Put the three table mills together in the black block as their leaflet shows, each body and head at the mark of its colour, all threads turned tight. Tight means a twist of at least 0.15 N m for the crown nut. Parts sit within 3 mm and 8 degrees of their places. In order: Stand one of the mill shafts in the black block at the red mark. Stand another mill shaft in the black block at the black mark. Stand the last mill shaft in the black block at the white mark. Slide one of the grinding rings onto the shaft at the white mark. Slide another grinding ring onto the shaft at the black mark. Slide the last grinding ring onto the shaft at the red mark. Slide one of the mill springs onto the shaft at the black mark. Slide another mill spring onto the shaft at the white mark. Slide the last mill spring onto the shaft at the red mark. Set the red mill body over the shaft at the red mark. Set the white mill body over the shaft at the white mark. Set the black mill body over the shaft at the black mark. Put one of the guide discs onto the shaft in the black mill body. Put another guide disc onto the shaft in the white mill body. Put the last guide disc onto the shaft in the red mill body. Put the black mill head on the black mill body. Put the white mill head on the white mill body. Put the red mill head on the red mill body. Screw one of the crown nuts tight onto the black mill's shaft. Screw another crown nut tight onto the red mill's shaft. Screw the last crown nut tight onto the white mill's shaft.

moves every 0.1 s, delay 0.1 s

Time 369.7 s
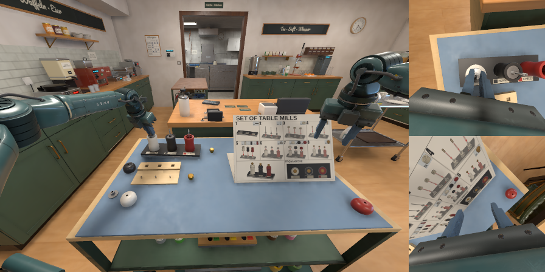C531 R604556343509599514582501443062e616516263 L435582398510593536595501468012e405524306

L500501500
hold
hold
L500500500500500500514
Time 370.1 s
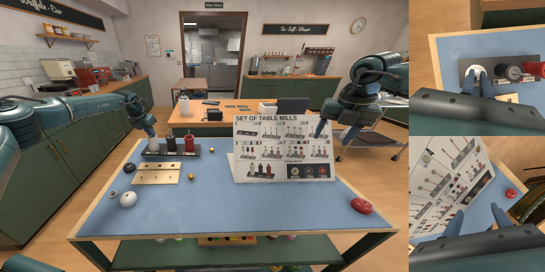C531 R604556343509599515582501443062e616516263 L435583398510593536595502468012e405525307

L500500500
hold
hold
L499499499
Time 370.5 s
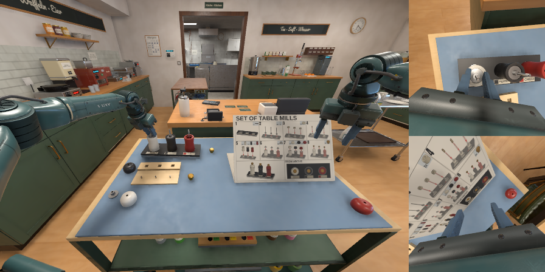C531 R604556343509599515582501443062e616516263 L435583398510593536595502468026e405525307

L498493496500498500500
L497488492500494500500
L495487484500489500500
L493490476499485499500
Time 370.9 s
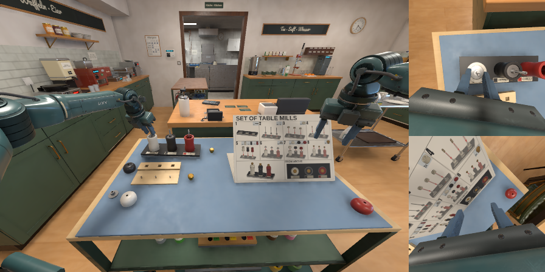C531 R604556343509599515582501443062e616516263 L434580396508593537597502474026e404523306

L492496471499482499500
L491502468499481500500
L490506466500481500500e478504481
L490508465500481500500
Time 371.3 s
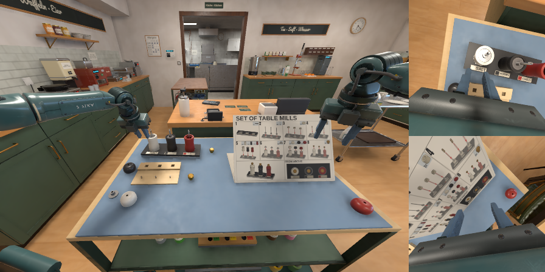C531 R604556343509599515582501443062e616516263 L430579383499593538600501500026e395520298

L490511464499481500500
L490513463499481499503e482511482
L490515462499480499500e482515482
L489517461499480500500
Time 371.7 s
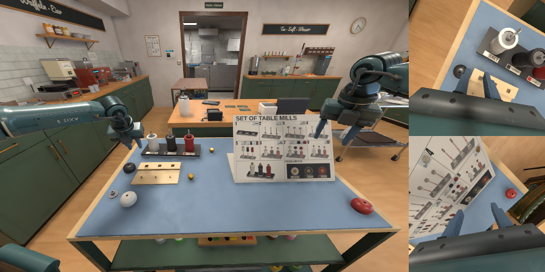C531 R604556343509599514582501443062e616516263 L426583367489593536596500528029e386523290

L490517461500481500500
L490518461500481500500
L490518460499481500500
L490518460499481500500
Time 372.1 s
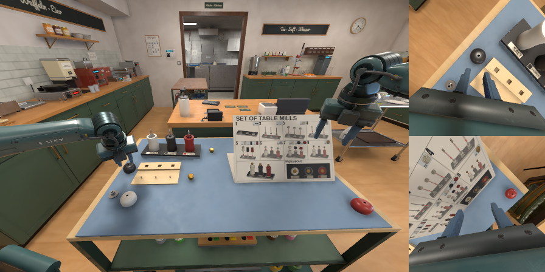C531 R604556344509599515582501443062e616516263 L421591351480592532584500554029e380530282

L490518461499481500500
L490517463499482500500
L493513470500486500500
L495509479500490500500
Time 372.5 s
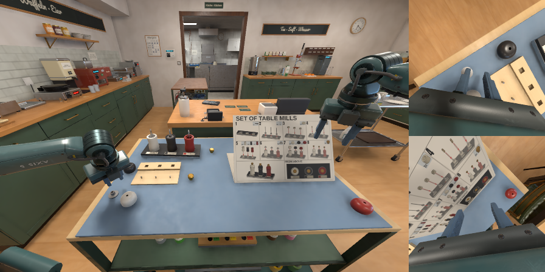C531 R604556343509599515582501443062e616516263 L417598335472593525567500574029e375535274

L497505489
L499502497499498500500
hold
hold
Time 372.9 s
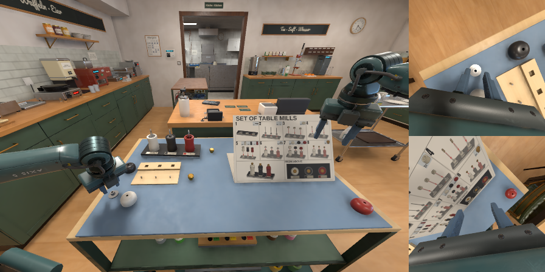C531 R604556343509599515582501443062e616516263 L416599331470593523562500579029e374537272

L497509501
L494518503
L495519502
L498514501
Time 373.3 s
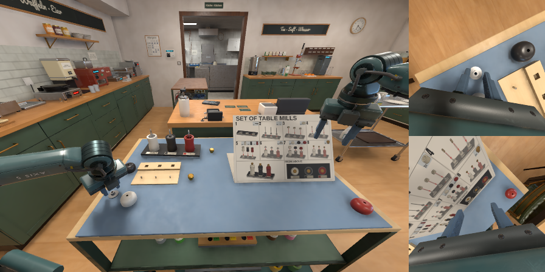C531 R604556343509599515582501443062e616516263 L415604331470593523562500579029e374537272

L500508500
hold
hold
L500499501500500500470
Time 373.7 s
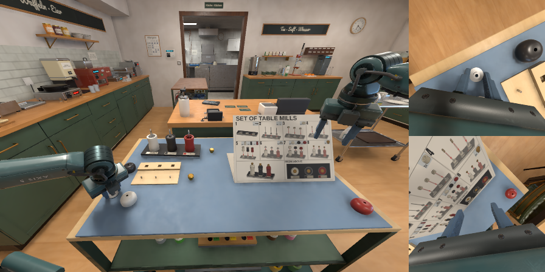C531 R604556343509599515582501443062e616516263 L415607331470593523562500578029e374538272

hold
hold
hold
hold
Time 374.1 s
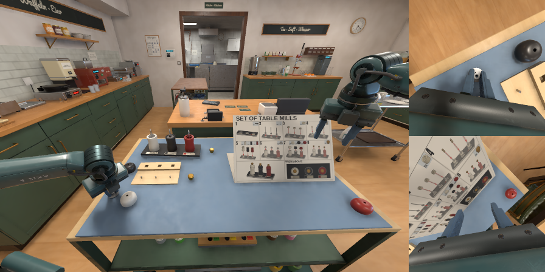C531 R604556343509599515582501443062e616516263 L414607331470593523562500579013e374538273

hold
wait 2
L502491501500501500500
L505481503500502500500
L514473511500504500500
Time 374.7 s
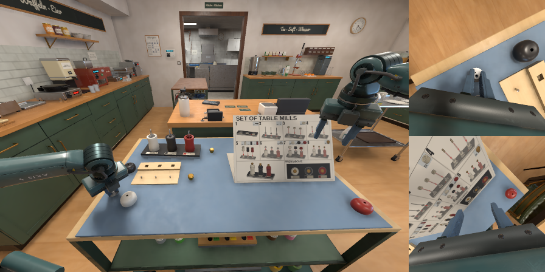C531 R604556343509599515582501443062e616516263 L415605332471593523563500578012e374538272

L523469520500507500500
L531470527500509500500
L536474530500510500500
L538478531500511500500
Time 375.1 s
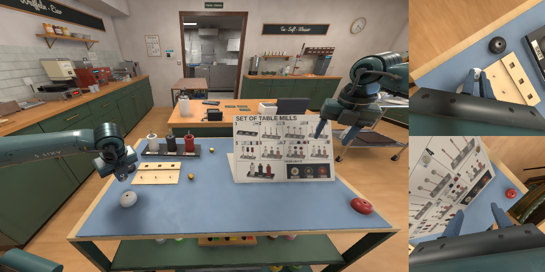C531 R604556343509599515582501443062e616516263 L426592341473593526571500571012e379532281

L538480532501512500500
L539483533501512499500
L540484533500511499500
L540484533500511500500
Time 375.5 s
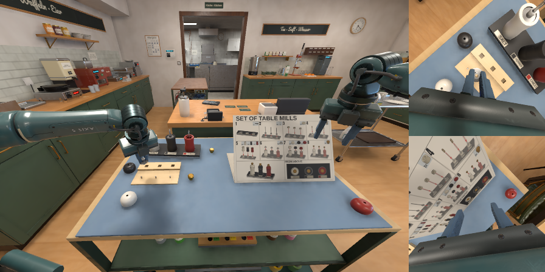C531 R604556343509599515582501443062e616516263 L442584355478593530581500558012e390525295

L540484533501512500500
L539485532501512500500
L539485533501512500500
L540485533501512500500
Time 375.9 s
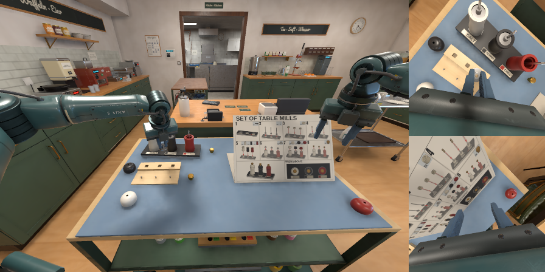C531 R604556343509599515582501443062e616516263 L459578368483593533590501543012e405521306

L540484533500512499500
L539485532500511499500
L536485530501511500500
L529489524501509500500
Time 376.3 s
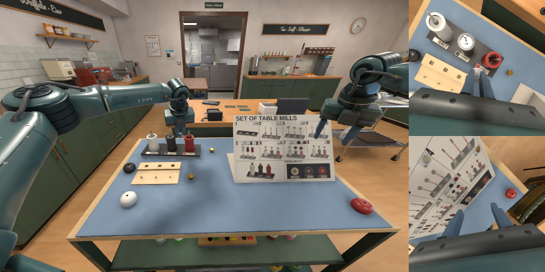C531 R604556343509599515582501443062e616516263 L476572382490593535596500527012e422520314

L520492517501506500500
L509496509
hold
L500500500
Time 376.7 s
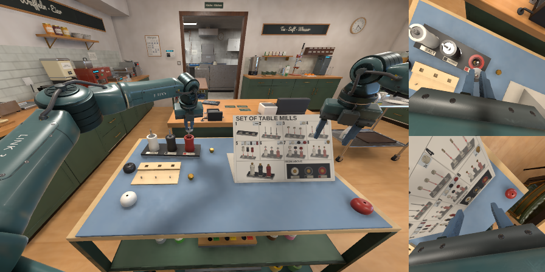C531 R604556343509599515582501443062e616516263 L483569388492593537598500520012e433520317

hold
L500500501
L498501507
L496502514499500500500
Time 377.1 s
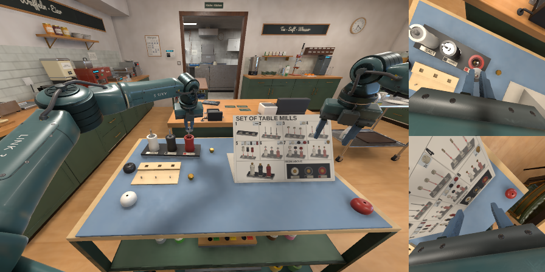C531 R604556344509599515582501443062e616516263 L483569389492593537598500520012e433520317

L495503518
L496503517
L498503510
L499504504
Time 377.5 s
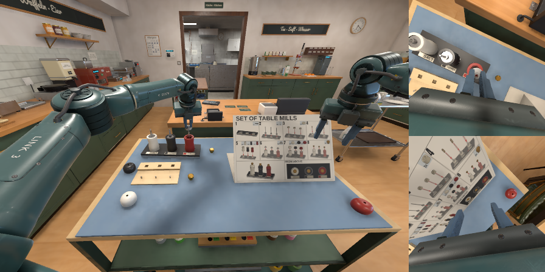C531 R604556343509599515582501443062e616516263 L482570395492593535598500520012e437522318

L500506501
L500506500
hold
hold
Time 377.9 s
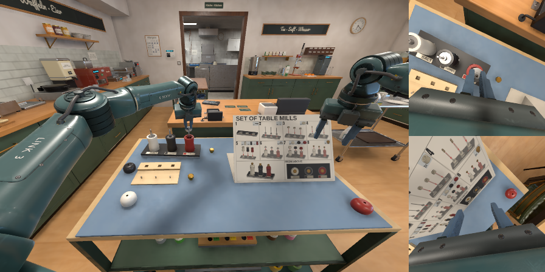C531 R604556343509599515582501443062e616516263 L482572396492593536598500520012e438523318

hold
L500508500
L499516500
L499521500
L500521500
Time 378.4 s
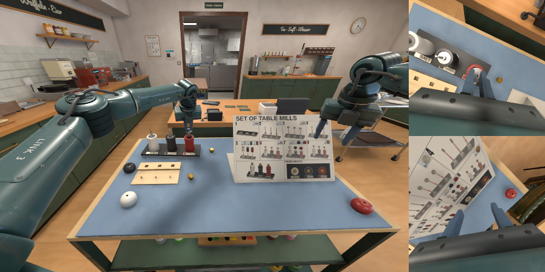C531 R604556343509599515582501443062e616516263 L481575396492593536598500520012e437525319

L500517500
L500512500
hold
L500501500
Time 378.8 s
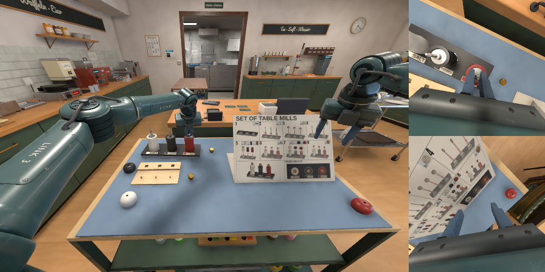C531 R604556343509599515582501443062e616516263 L481583396492593536598500520012e437528319

hold
hold
L500500500500500500514
hold
hold
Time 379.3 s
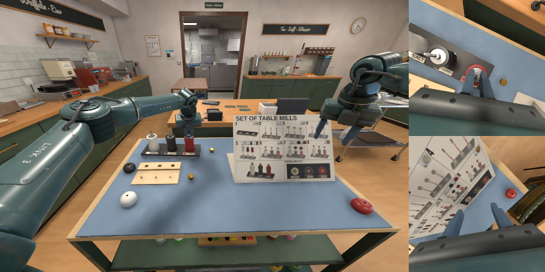C531 R604556343509599515582501443062e616516263 L481583396492593536598500520017e437528319

hold
L500495498499499500500
L501486495500497500500
L501473490500492500500e500481496
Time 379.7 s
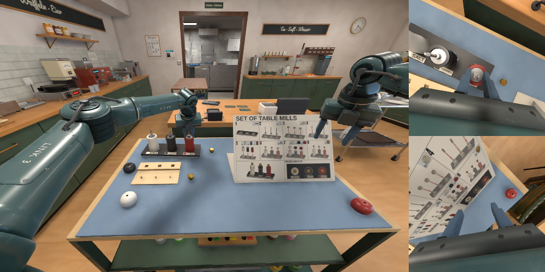C531 R604556343509599515582501443062e616516263 L481583395492593535598500521026e437528319

L500462484500487500500
L492466480500483500506
L478483479500481500500
L464502480499481500512
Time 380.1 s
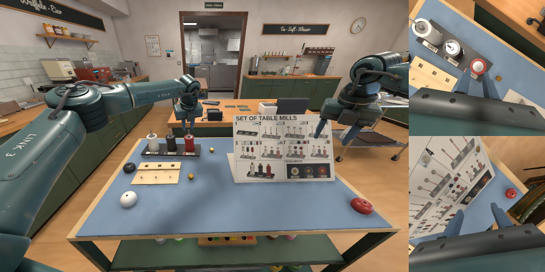C531 R604556344509599515582501443062e616516264 L481569390486593534593500537027e435519317

L455515481499481500500
L451522481500482500507
L451524481500482501500
L451524481499482501507
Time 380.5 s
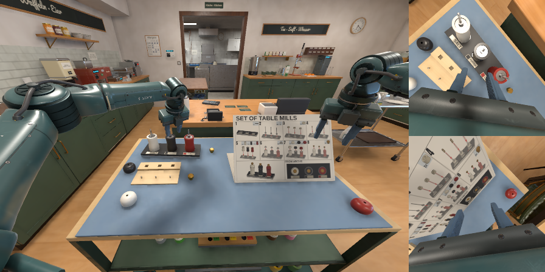C531 R604556343509599515582501443062e616516263 L463573381478593530579500561046e421519313

L451524481499482500500
L451524481500481500507
L451524481500481500500
L452524481500482500507
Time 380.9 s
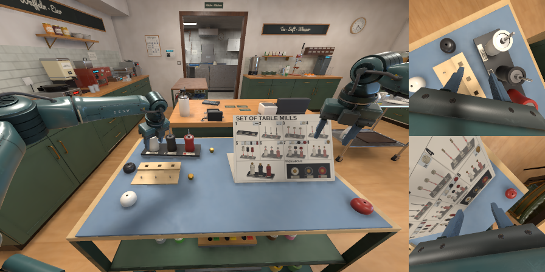C531 R604556343509599515582501443062e616516263 L442583373470593522560500580060e406524307

L453523481499483500500e474509482
L459520483499485500503e479507484
L469515487500488500500e485506488
L481509492500493501500
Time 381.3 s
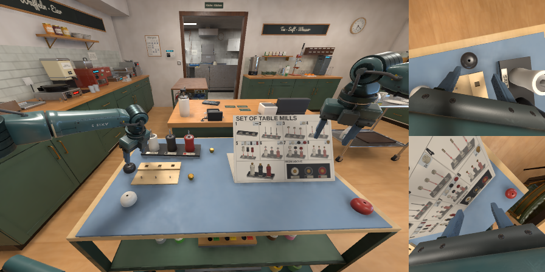C531 R604556344509599515582501443062e616516263 L423593365466593514538500593070e395528300

L492503497500497501500
hold
hold
L497508501
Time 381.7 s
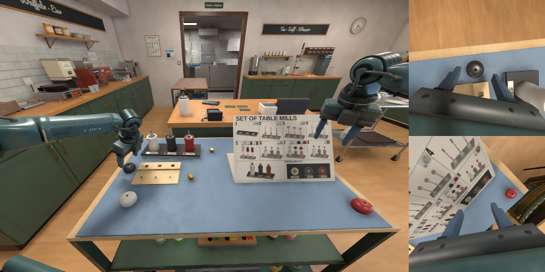C531 R604556343509599515582501443062e616516263 L417595363464593512531500595070e392529298

L493517501
L492523500
L496524500
L499521500
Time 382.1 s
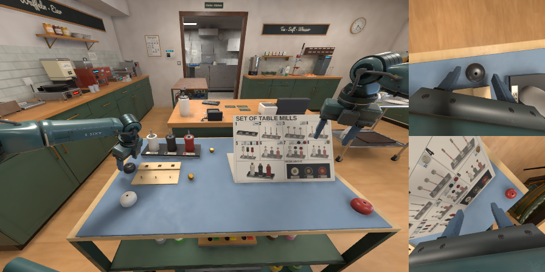C531 R604556343509599515582501443062e616516263 L415601363464593512532500595070e392531298

L500515500
L500507500
L500502500
hold
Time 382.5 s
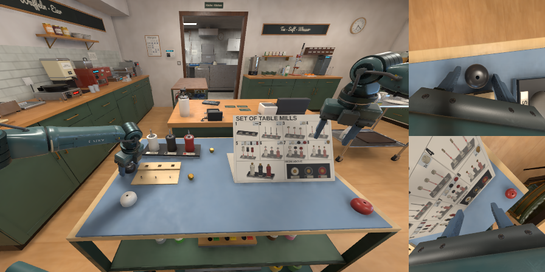C531 R604556343509599515582501443062e616516263 L415608363464593512532500595070e393534299

L500500500500500500460
L500500500500500500460
L500500500500500500460
L500500500500500500460
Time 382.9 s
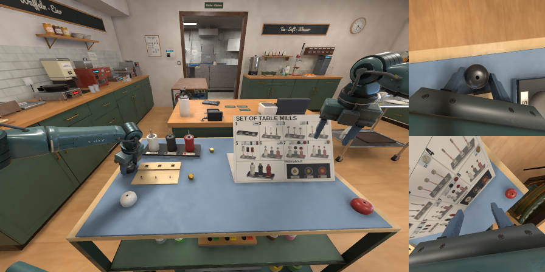C531 R604556343509599515582501443062e616516263 L415608363464593512532500595052e393534299

L500500500500500500460
L500500500500500500490
L500500500500500500490
L500500500500500500490
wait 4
L501492501500502500500
L504483502500505500500
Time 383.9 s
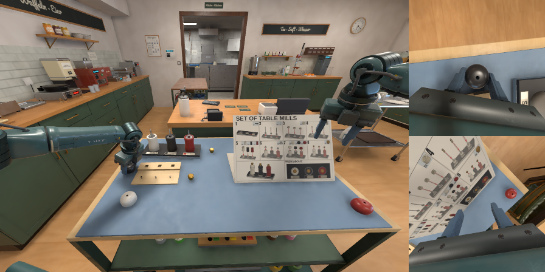C531 R604556343509599515582501443062e616516263 L415608363464593512532500595049e393534299

L510474505500510500500
L517470509500515500500
L524470513500517500500e508486505
L529471516500517500500e513485509
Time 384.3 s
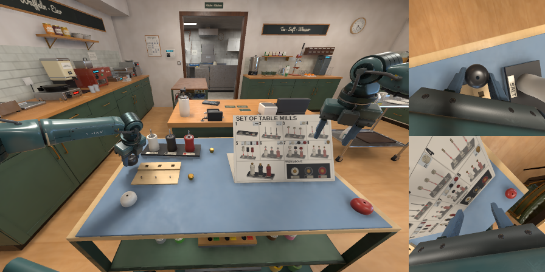C531 R604556343509599515582501443062e616516263 L420597366467593518548500588049e393531298

L532473517500518500500
L534474518500518500500
L535475519500518500500
L537476519501518500500
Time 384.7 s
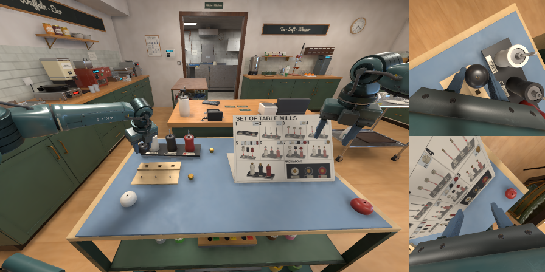C531 R604556343509599515582501443062e616516263 L434586374472593525569501573049e399525303

L538477519501518500500
L538477520500517499500
L538478520500517500500
L537479518501516500500
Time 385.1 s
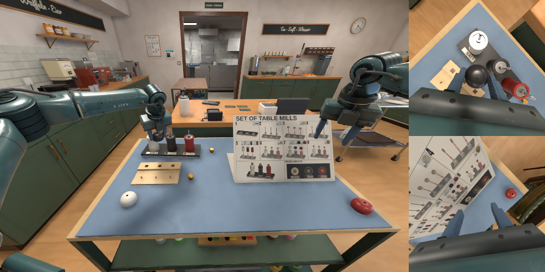C531 R604556343509599515582501443062e616516263 L450576382480593531585500553049e409522308

L529484514501513500500
L520489510500509499500
L510495506500505500500
L503498502
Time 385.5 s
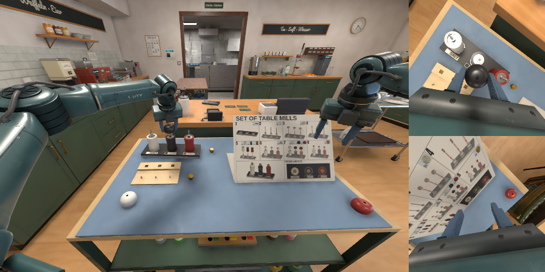C531 R604556343509599515582501443062e616516263 L461570387486593534593500537049e418520312

hold
hold
L496501509
L493502518
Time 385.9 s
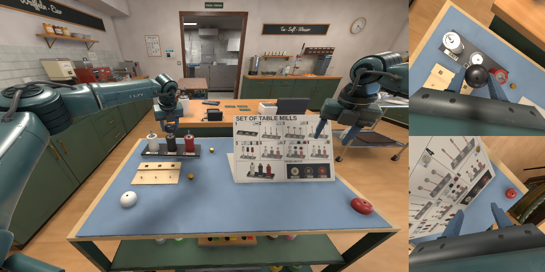C531 R604556344509599515582501443062e616516263 L461569388486593535593500537049e419520313

L492503522
L492503521
L495506513
L498510505
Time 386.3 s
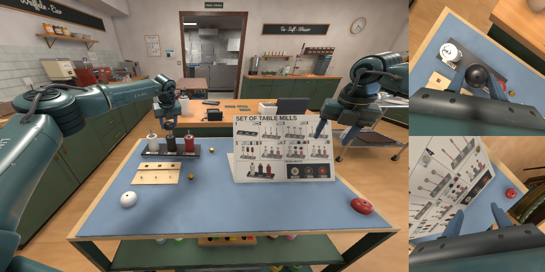C531 R604556343509599515582501443062e616516263 L458571397486593534593501537049e423522315

L499510501
L500508500
L500507499
L500506499
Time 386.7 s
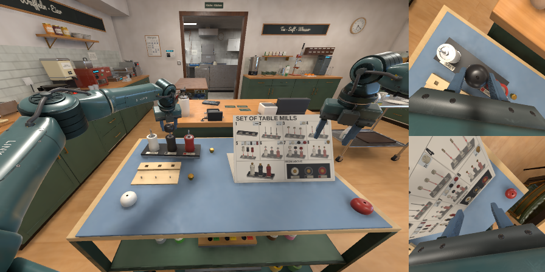C531 R604556343509599515582501443062e616516263 L458575397486593535593500537049e424523315

L500503500
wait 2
L500500500
L500501500
L500508500
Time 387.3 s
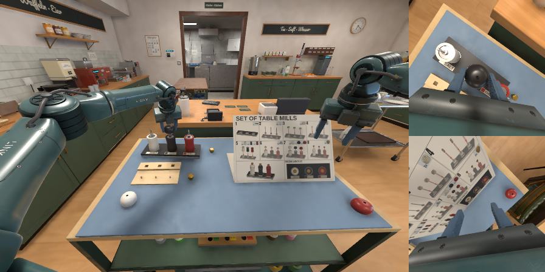C531 R604556343509599515582501443062e616516263 L458576397486593535593500537049e424524315

L499514500e499502500
L499515500
L499517500
L499518500
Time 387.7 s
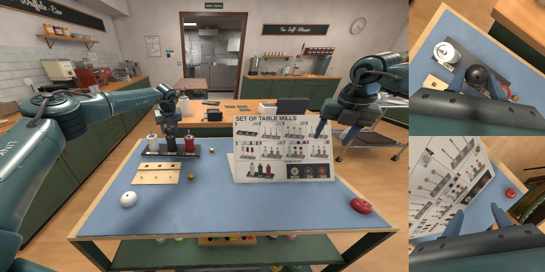C530 R604556344509599515582501443062e616516264 L458578398486592536593500537049e423524316

hold
hold
hold
hold
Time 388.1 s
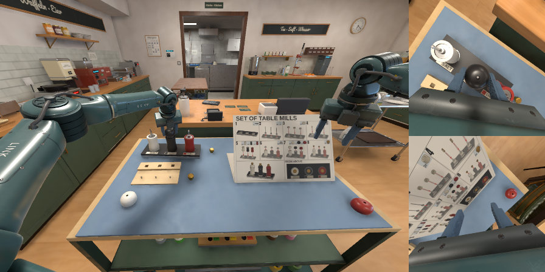C531 R604556344509599515582501443062e616516264 L458581397486592535593500537048e423525316

hold
L499501500
L499498500
L499499501
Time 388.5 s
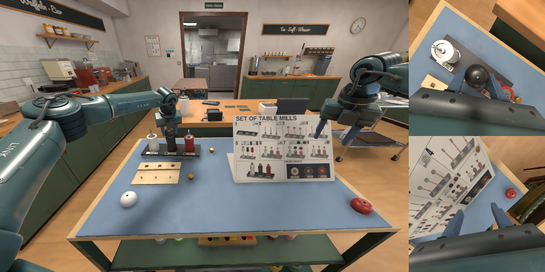C531 R604556344509599515582501443062e616516264 L458581397486593535593501537048e423525316

L499501501
L500504500
L500505500
hold
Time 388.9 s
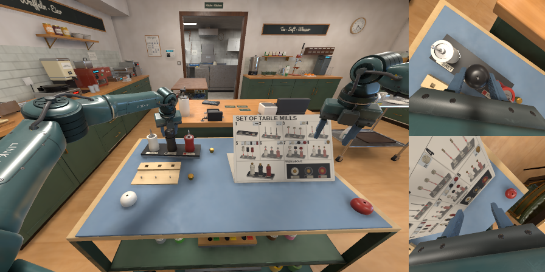C531 R604556343509599515582501443062e616516263 L457582397486593535593501537048e423526316

hold
hold
L500501500
L500503500
hold
